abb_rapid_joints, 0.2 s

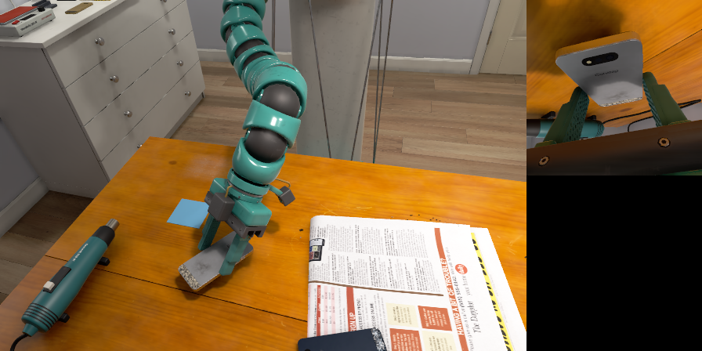R joints -3 22 -17 12 -47 -32 51, 832 -21 798, 51 -34 -79, 55 83 0, 58. Torso joints 507. Camera 1166 226 1316, -69 -29 -66, -31 95 -10
MoveAbsJ [-2.9,21.9,-16.9,12.4,-47.4,-32.0,50.9], vmax, fine, tool0;
g_MoveTo 58.3;
Set_torso [506.9];

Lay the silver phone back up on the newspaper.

MoveAbsJ [0.8,19.7,-21.1,15.4,-48.7,-31.4,32.5], vmax, fine, tool0;
g_MoveTo 49.5;
